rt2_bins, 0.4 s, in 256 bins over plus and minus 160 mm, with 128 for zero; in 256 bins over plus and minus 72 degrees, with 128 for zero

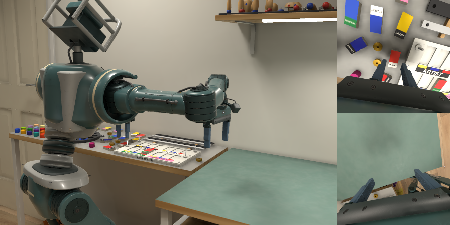R 361 -383 163, 1 0 -100, -99 -14 0, 110. L 386 236 57, 0 0 -100, 31 -95 0, 40. Base. Camera -618 -1192 514, 66 72 -19, 74 -68 1

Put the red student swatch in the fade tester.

0 128 128 128 128 128 128 0 127 126 106 128 127 128 162 128 128 128
